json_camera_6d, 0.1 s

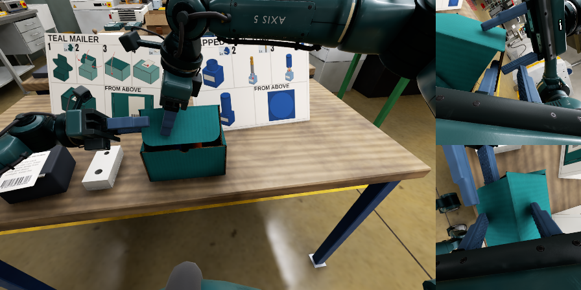R -111 -61 427, -36 62 70, -12 -77 63, 70. L -147 -42 402, 99 -9 9, 8 -11 -99, 31. Base. Camera 407, 0 -76 -65
{"right": {"position": [-0.111, -0.061, 0.427], "rotation": [-0.927, -0.140, -0.349, -0.119, -0.771, 0.626], "gripper": 0.070}, "left": {"position": [-0.147, -0.042, 0.402], "rotation": [-0.096, -0.990, 0.102, 0.078, -0.110, -0.991], "gripper": 0.031}, "base": [0.000, 0.000, 0.000]}

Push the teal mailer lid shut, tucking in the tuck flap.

{"right": {"position": [-0.110, -0.058, 0.431], "rotation": [-0.929, -0.136, -0.343, -0.117, -0.773, 0.624], "gripper": 0.070}, "left": {"position": [-0.171, -0.042, 0.397], "rotation": [-0.099, -0.990, 0.099, 0.072, -0.106, -0.992], "gripper": 0.030}, "base": [0.000, 0.000, 0.000]}
